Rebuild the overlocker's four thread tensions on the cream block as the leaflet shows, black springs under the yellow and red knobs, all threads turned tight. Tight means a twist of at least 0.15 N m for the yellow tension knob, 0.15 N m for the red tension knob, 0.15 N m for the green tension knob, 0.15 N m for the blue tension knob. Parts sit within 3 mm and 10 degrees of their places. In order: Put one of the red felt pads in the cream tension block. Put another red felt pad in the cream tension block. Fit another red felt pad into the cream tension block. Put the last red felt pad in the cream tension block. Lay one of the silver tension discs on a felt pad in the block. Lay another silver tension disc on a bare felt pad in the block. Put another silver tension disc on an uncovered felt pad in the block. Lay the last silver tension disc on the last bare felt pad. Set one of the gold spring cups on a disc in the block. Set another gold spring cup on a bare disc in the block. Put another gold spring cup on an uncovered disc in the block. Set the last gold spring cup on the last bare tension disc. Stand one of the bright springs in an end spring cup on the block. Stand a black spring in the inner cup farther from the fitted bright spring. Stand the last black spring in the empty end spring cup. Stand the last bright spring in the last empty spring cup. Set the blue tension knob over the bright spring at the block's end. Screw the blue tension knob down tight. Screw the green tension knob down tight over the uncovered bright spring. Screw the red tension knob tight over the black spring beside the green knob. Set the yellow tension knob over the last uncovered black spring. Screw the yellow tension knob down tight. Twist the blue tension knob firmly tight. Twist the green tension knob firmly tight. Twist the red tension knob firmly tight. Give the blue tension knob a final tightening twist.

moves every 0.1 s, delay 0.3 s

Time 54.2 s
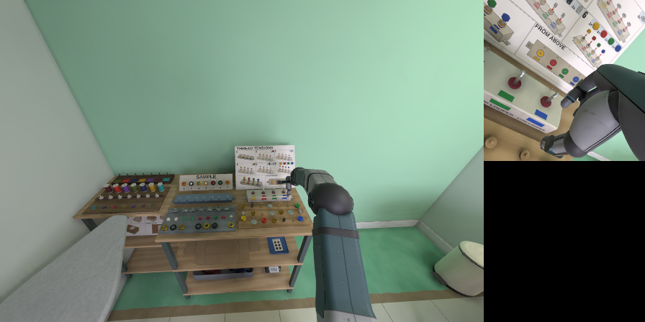C532 R567669430500600501514499599031t515515624i515579626m506544574e555579324

R502515474
R502510482
R501505491
R501502497
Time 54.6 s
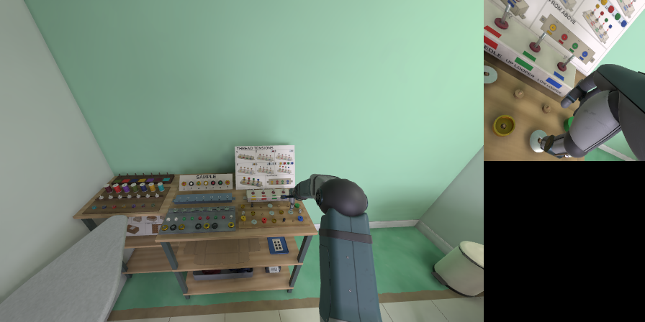C532 R569678414500600500517500599031t515515624i515579626m506543574e556570317

hold
R500500500
R500501500t500505500i500495500
R500509500
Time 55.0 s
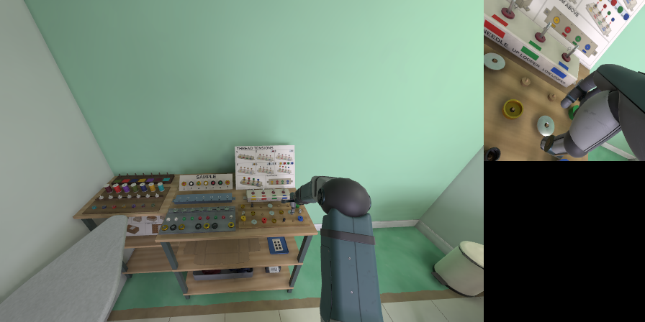C532 R569680410500600500517500598031t515515624i515579626m506543574e557569316

R500517500t500505500i500495500
R500518500t500505500i500494500
R500514500t500504500i500494500
R500507500t500504500i500494500
R501502500t500504500i500494500
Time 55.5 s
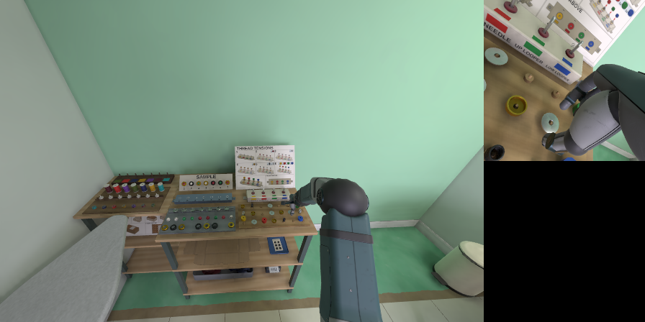C532 R569684410500600500517500598025t515519625i515574626m506543574e557571318

Rt500505500i500494500
Rt500505500i500494500
Rt500501500i500497499
Rt500504499i500493498m500500499
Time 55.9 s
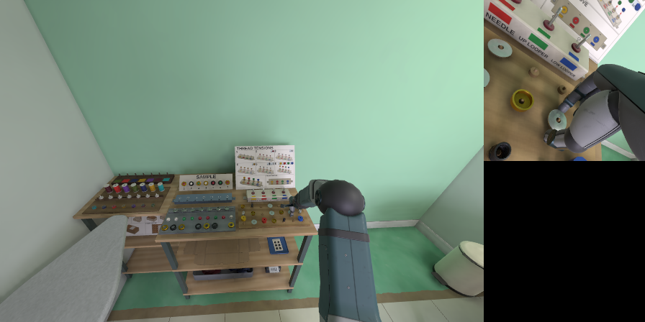C532 R570687410500600500517500598016t515524625i516567626m506543574e557573319

R500500500t500508498i501490497m500500497
R500495500
R500488501t500508498i501490498m500500497
R499480507m500500497
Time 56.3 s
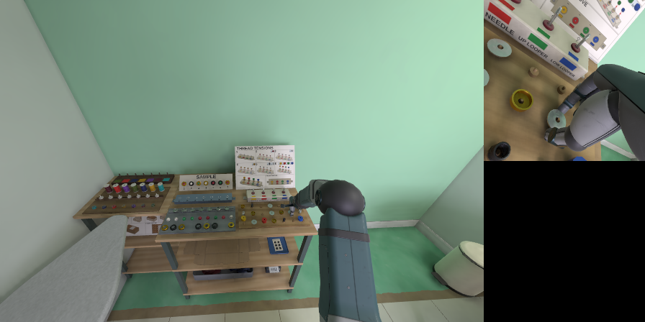C532 R570687410500600500517500598014t515526625i515566626m506543574e557573319

R498475516m500500497
R497475529500499500500m500500497
R496476541500498500500
R496478547500498500500m500500497
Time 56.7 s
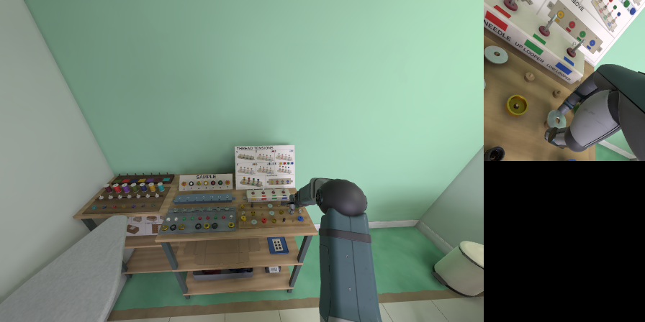C532 R569681412500600500517500599013t515526624i515565626m506544570e556571318

R496481547
R496485544501498500500m500500497
R496489539
R497495528
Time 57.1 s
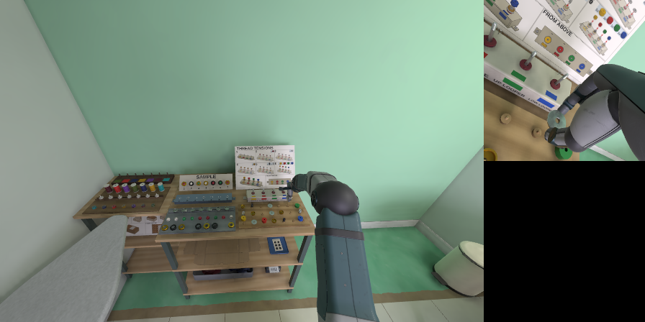C532 R568672428500600499515501599014t515526624i515565626m506544567e556577322

R498501517m500501498
R499502508
hold
hold
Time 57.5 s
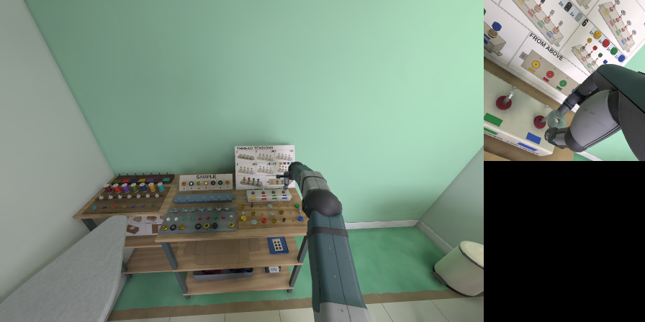C532 R566667444500600499513501599014t515526624i515565626m506544564e555591330

hold
R500504501
R500508501
R501510501
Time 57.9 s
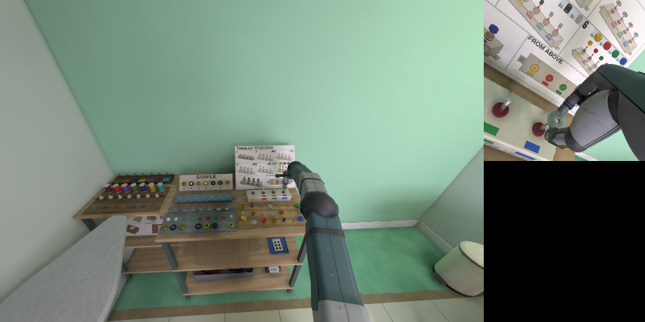C532 R566668446500600500513500599014t515526624i515565626m506545563e555594332

R501509501
R500513500
R500517500
R500516500
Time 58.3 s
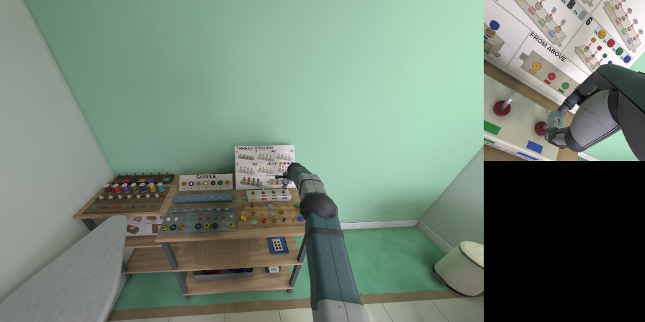C532 R566671446500600500513500599014t515526624i515565626m506545563e555596333

R500512500
hold
R500502500
hold
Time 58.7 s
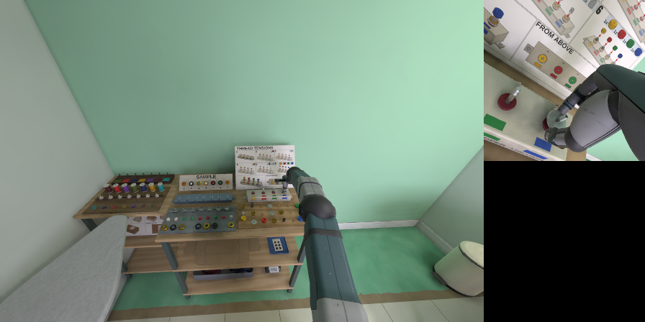C532 R566678446500600500513500599014t515526624i515565626m506545562e556599334

hold
R500499500t499507499i501493498
R500498500t500502500i501498500
R500498500t500499500i500501500
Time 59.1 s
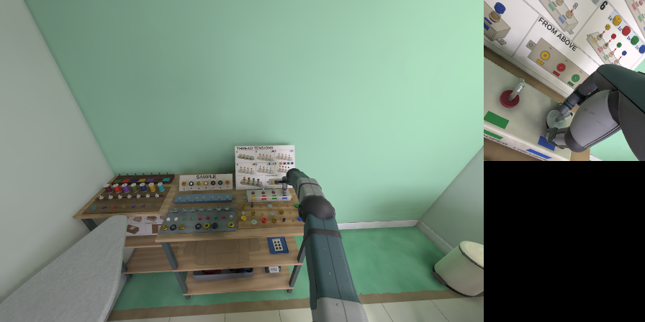C532 R566679446500600500513500599014t515526624i515565626m506545562e556599334

R500497500t501497500i500503500
R500495500t501495500i500505500
R500493500t500492499i500510499m500499505
R500487500t500496500i500507500m500499506
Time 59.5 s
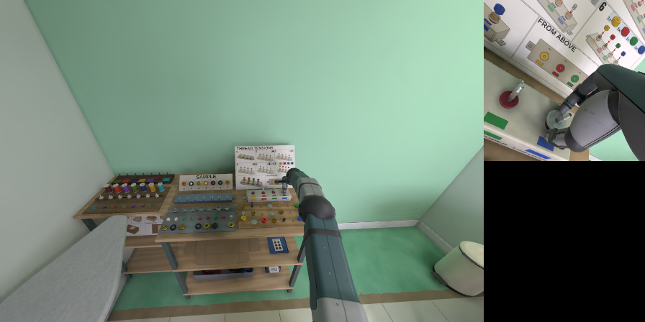C532 R566678446500600500513500599016t515524625i515566626m506545562e556599334

R499481498500499500500t499500500i500503500m500501507
R494477491t500502500m500500506
R488479482500498500500m500500505
R482490472500498500500m500500502
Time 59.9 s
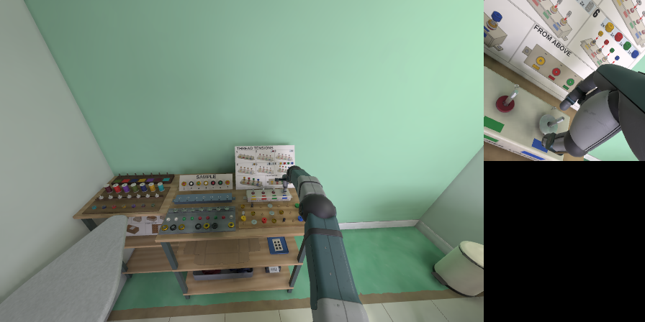C532 R566674446500600500513500599026t515518624i515575626m506544567e555598333

R478503465499497500500m500500502
R476511464499497500500
R477515464500497500500
R477516464500497500500
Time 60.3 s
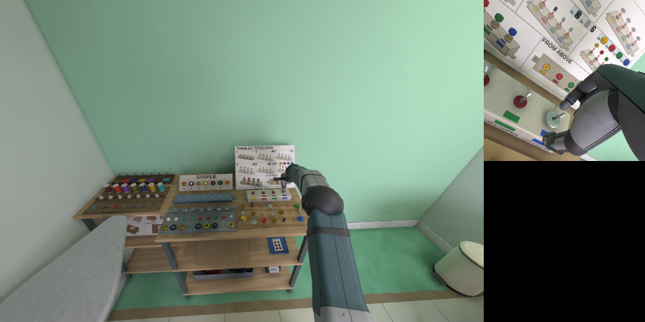C532 R559668435500600501509499600024t515520624i515574626m506544573e552580325

R476516465499496500500
R479514468499497500500
R481512472499497500500
R486509479
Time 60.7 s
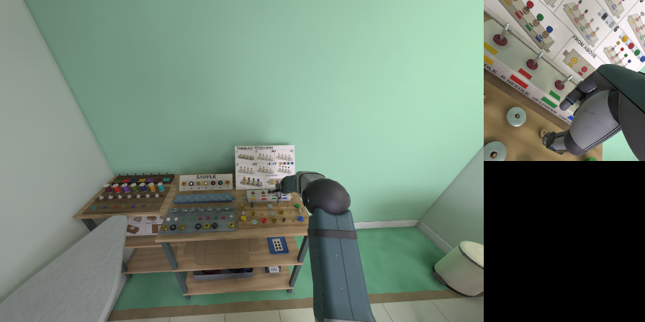C532 R549675419500600501504499600024t515520624i515574626m506544574e548571319

R490507486499498500500
R494503493
hold
hold
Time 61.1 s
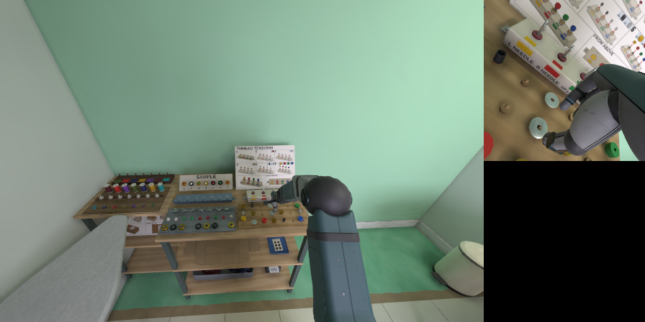C532 R543679409500600500501500600024t515520624i515574626m506544574e546567315

hold
R499510500
R498519500
R499519501
R500514501
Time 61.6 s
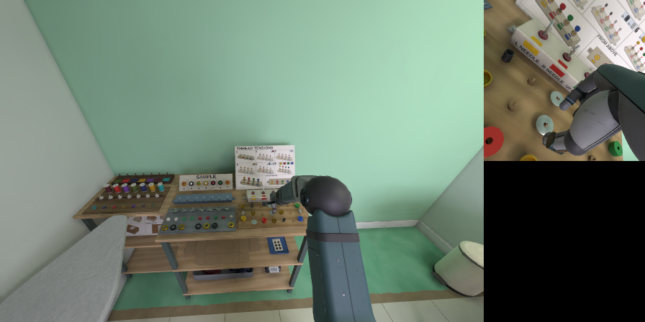C532 R542680409500600500500500600024t515520624i515574626m506544574e545568316

R500507500
R500503499
hold
Ri500500499
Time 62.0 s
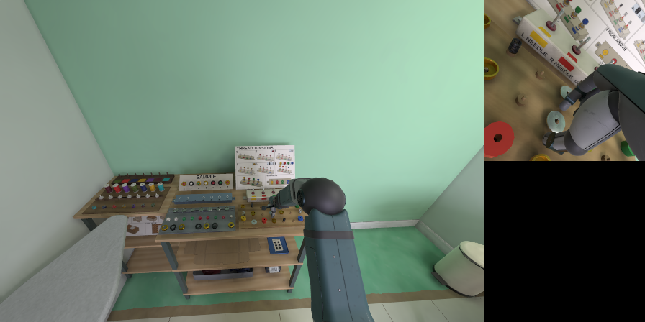C532 R542687409500600500500500600024t515520624i515574626m506544574e545571319

Rt500505500i500493499
Ri500494500
Ri500495500
Rt500504500i500495500
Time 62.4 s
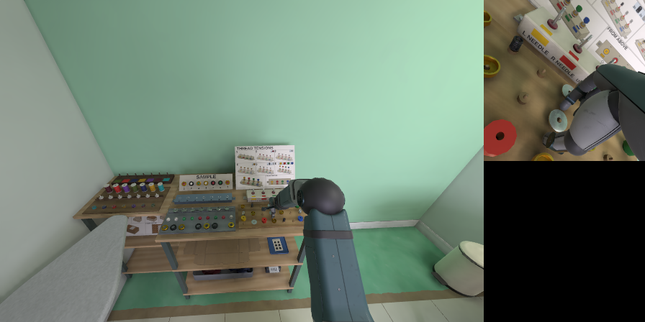C532 R542687409500600500500500600023t515521624i515574625m506544574e545571319

Rt500504500i500493500
Rt500504500
Rt500504500i501492499
Rt500499500i501491499
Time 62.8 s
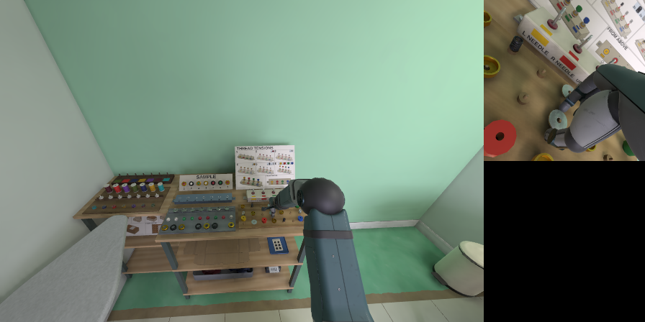C532 R542687409500600500500500600016t515526624i515570626m506544574e545571319

Rt500503499i501493498
Rt500508498i501490497m500500497
Rt501511498
Rt501510498i501492498m500500497
Rt501508498m500500497
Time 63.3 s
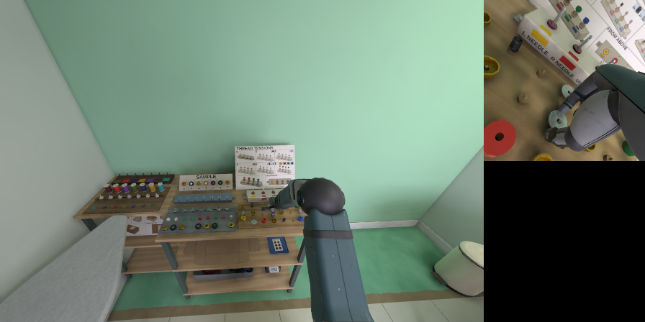C532 R542687409500600500500500600014t515525625i515566626m506544574e545571319

Rm500500497
Rm500500497
R500499500
R500495500t500509498m500500497
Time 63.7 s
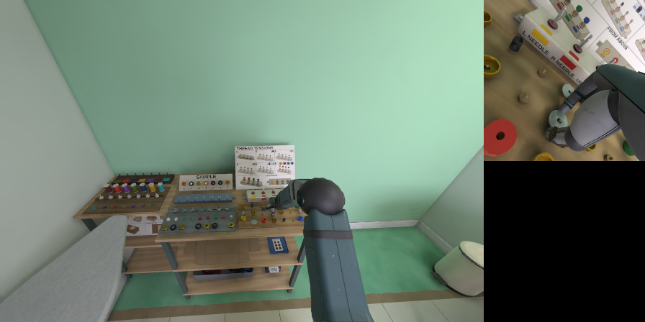C532 R542687409500600500500500600013t515527624i515566625m507544570e545571319

R501489502
R502482509500501500500
R504477519t501508498m500500497
R506475531500501500500
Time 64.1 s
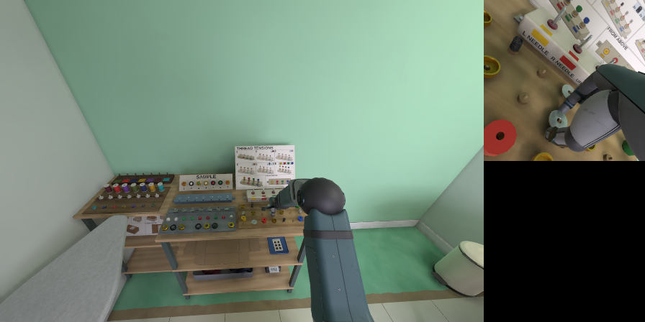C532 R542686409500600500500500600013t515527624i515566625m507544566e545570318

R508476541500501500500
R510478546501501500500
R510481546501502500500
R509484543
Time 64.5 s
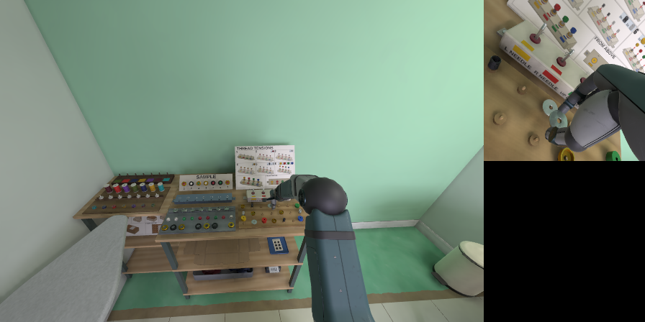C532 R544676419500600500502500600013t515527624i515566625m507544563e546573320

R508487537
R506494527
R504501517
R502502509
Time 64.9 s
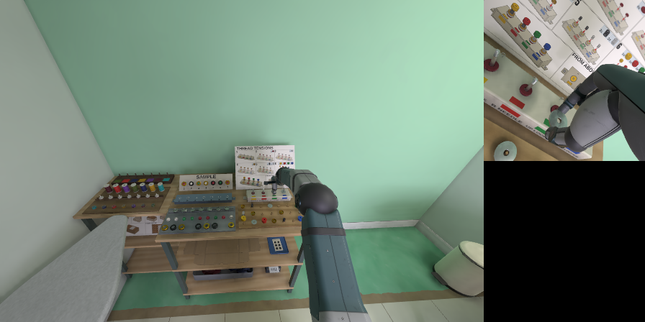C532 R547669436500600500503500600013t516527624i515566625m507544563e547582326

hold
hold
hold
R501505499
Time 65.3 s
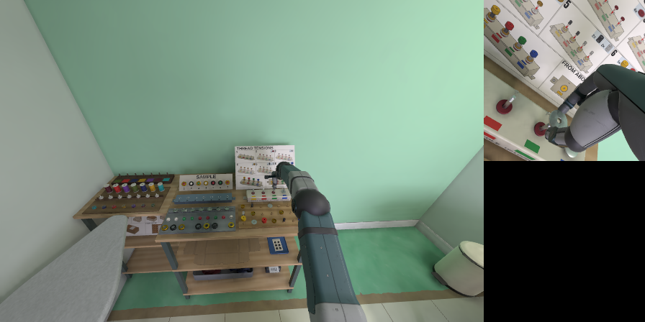C532 R549668445500600500504500600013t516527624i515566625m507544563e548591331

R501510499500501500500
R500511500
R500510500500500500500
R500512500
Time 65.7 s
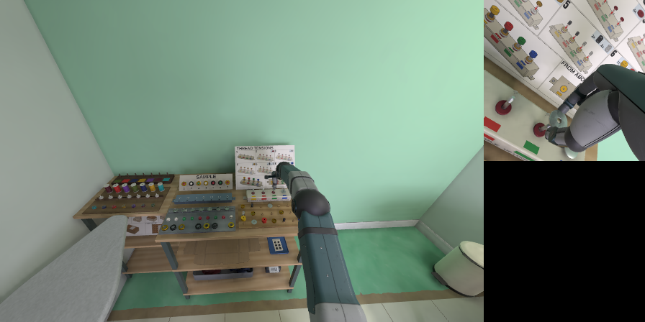C532 R549669445500600500504500600013t516527624i515566625m507544563e548591331

R500516500
R500515500
R500512500
R500506500
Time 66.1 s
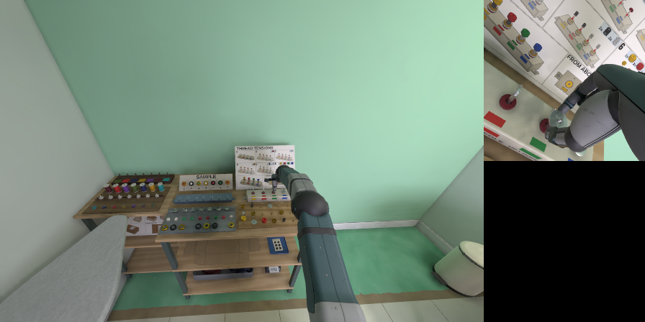C532 R549674445500600500504500600013t516527624i515566625m507544563e548593332

R500502500
hold
hold
R500499500t501506499i501494499m500501500
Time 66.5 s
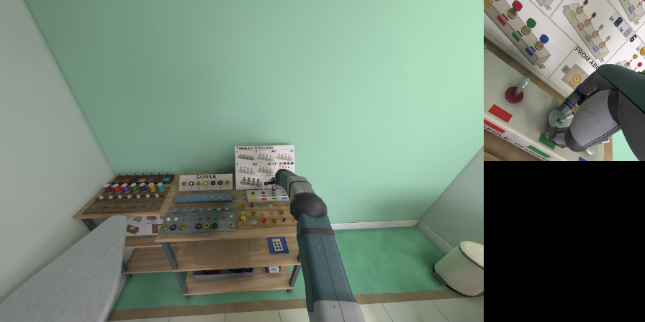C532 R549679445500600500504500600013t516527624i515566625m507544563e548596333

R500498500t500502500i500498500
R500497500t500499500i500501500m500499500
R500497500t500497500i500503500m500499500
R500495500t500495500i500505500
R500492500t500488500i500512500m500500505
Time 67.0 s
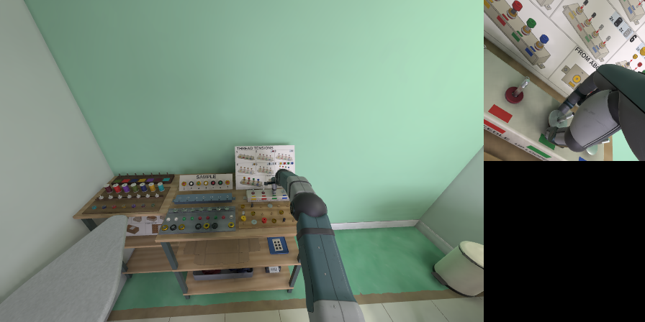C532 R549679445500600500504500600014t516527624i515566626m507545563e548596333

R500486499t499491500i500509500m500500508
R500479498t500495500m500500508
R497475491t500499500m500500506
R494477482500499500500
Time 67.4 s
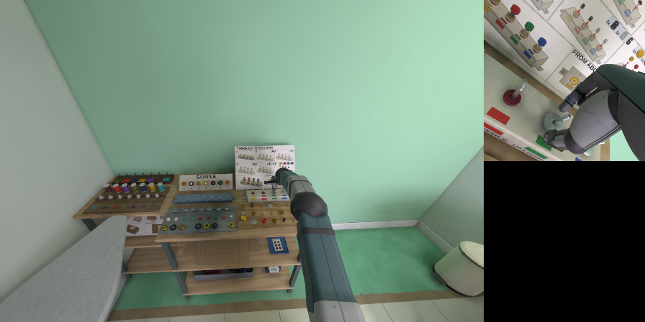C532 R549677445500600500504500600023t516521624i515573626m507544564e548595333

R490496472m500500502
R487517465499498500500
R487526466499498500500
R489524471
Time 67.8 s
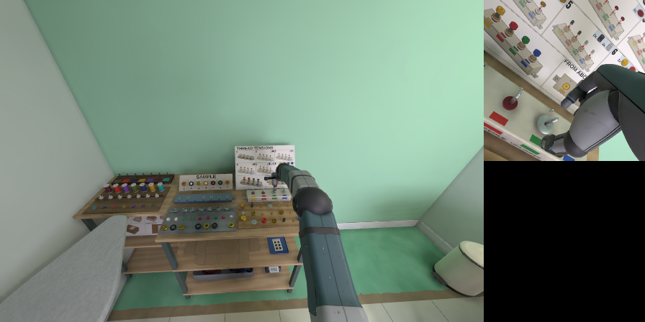C532 R547667439500600501503499600030t515515624i515578626m507543573e547582326

R492519478500499500500
R494514485
R497507492
hold
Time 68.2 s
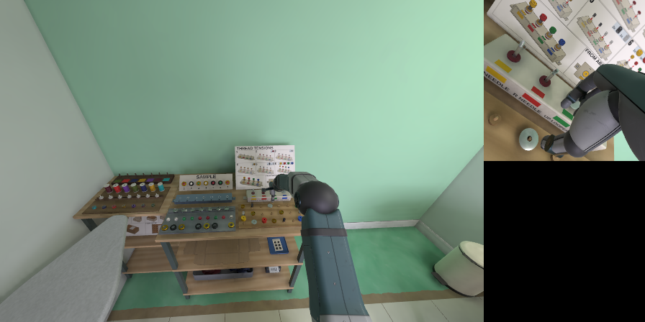C532 R542677425500600500501500600031t515515624i515578626m507543574e545576323

R500500500
hold
R500502500t500505500i500494500
R500510501
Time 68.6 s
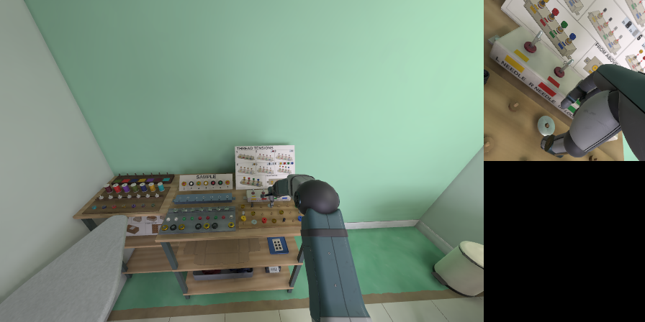C532 R541680422500600501500499600031t515515624i515578626m507543574e545575322

R501517501t500505500i500493500
R501517501t500504500i500493500
R500514500t500504500i500493500
R500508500t500504500i501492500
